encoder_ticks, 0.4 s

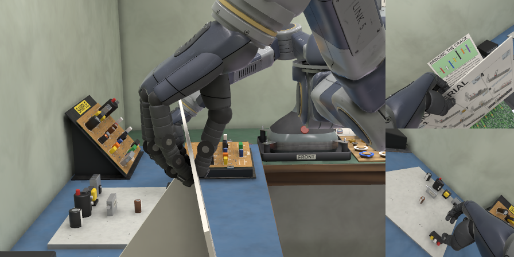R joints 51 98 -104 102 69 -41 41, 530 -153 116, 4 3 -100, 92 40 4, 30, tips 15 24 124, 24 69 125, 6 69 125, -10 40 66, -22 39 60. L joints 104 102 -40 34 85 -110 -46, 170 716 376, -3 -10 -99, -97 -24 5, 0, tips 15 -39 123, 21 -52 125, 3 -50 124, -12 -49 122, -28 -50 109. Torso joints 534. Base. Camera 7 1209 531, 30 -93 -22, -95 -30 -3
2627,3159,864,3214,2837,1584,2516,30,15,24,124,24,69,125,6,69,125,-10,40,66,-22,39,60,3229,3208,1597,2430,3016,797,1528,0,15,-39,123,21,-52,125,3,-50,124,-12,-49,122,-28,-50,109,534,0,0,2048

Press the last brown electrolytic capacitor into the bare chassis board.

2433,3096,855,3119,2745,1552,2599,29,15,24,124,24,69,125,6,69,125,-10,40,66,-21,39,60,3231,3207,1599,2434,3017,797,1530,0,17,-72,105,19,-27,110,5,-41,118,-12,-45,119,-28,-50,109,535,0,0,2048
